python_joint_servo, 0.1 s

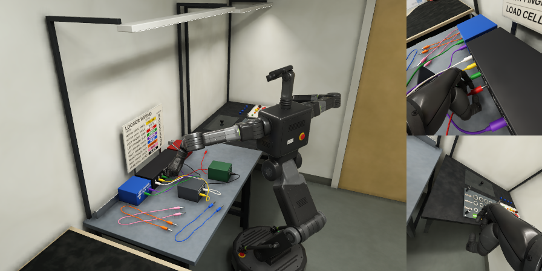R joints 73 90 -81 122 65 -51 36, 399 -387 999, 0 0 -100, 100 8 0, 16, tips 17 25 106, 17 69 107, 6 44 74, -10 40 66, -22 39 60. L joints 76 67 -106 92 53 -80 163, 424 517 853, 33 4 -94, 46 -88 12, 8, tips 18 -31 106, 18 -63 107, 7 -45 63, -10 -43 56, -22 -42 51. Torso joints 357. Base. Camera -1087 1389 1947, 72 -54 -43, -60 -80 -1
right.servo_j([1.270, 1.575, -1.413, 2.124, 1.128, -0.882, 0.623])
right.gripper.move(0.016)
right.move_thumb(0.017, 0.025, 0.106)
right.move_index(0.017, 0.069, 0.107)
right.move_middle(0.006, 0.044, 0.074)
right.move_ring(-0.010, 0.040, 0.066)
right.move_little(-0.022, 0.039, 0.060)
left.servo_j([1.326, 1.162, -1.857, 1.600, 0.921, -1.401, 2.838])
left.gripper.move(0.008)
left.move_thumb(0.018, -0.031, 0.106)
left.move_index(0.018, -0.063, 0.107)
left.move_middle(0.007, -0.045, 0.063)
left.move_ring(-0.010, -0.043, 0.056)
left.move_little(-0.022, -0.042, 0.051)
torso.move(0.357)
base.move(0.000, 0.000, 0.000)

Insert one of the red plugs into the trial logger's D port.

right.gripper.move(0.017)
right.move_middle(0.006, 0.044, 0.075)
right.move_little(-0.021, 0.039, 0.060)
left.servo_j([1.323, 1.168, -1.863, 1.635, 0.902, -1.439, 2.871])
left.gripper.move(0.009)
left.move_index(0.017, -0.067, 0.108)
left.move_middle(0.007, -0.044, 0.063)
